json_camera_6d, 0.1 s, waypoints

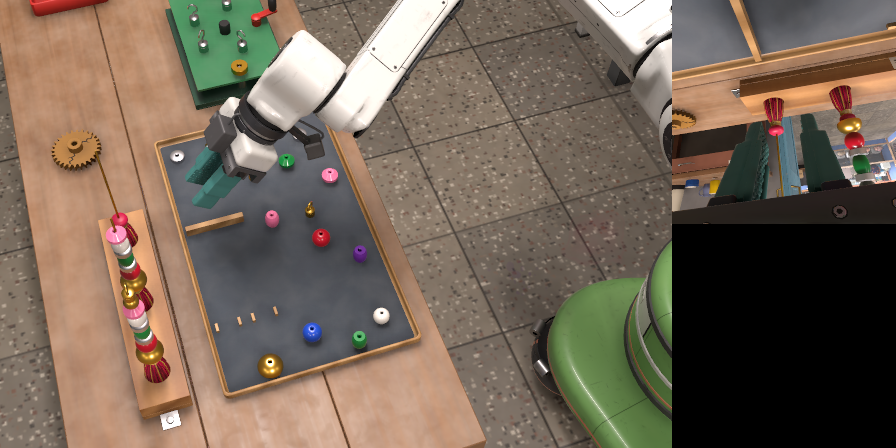R -175 -48 1198, -61 59 53, 31 79 -53, 30. Base. Camera 1095, 0 -56 -83
{"arm": {"position": [-0.175, -0.048, 1.198], "rotation": [0.731, 0.162, 0.663, 0.308, 0.789, -0.532], "gripper": 0.030}, "base": [0.000, 0.000, 0.000]}

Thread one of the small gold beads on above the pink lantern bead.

{"arm": {"position": [-0.164, -0.058, 1.224], "rotation": [0.728, 0.166, 0.665, 0.311, 0.785, -0.536], "gripper": 0.030}, "base": [0.000, 0.000, 0.000]}
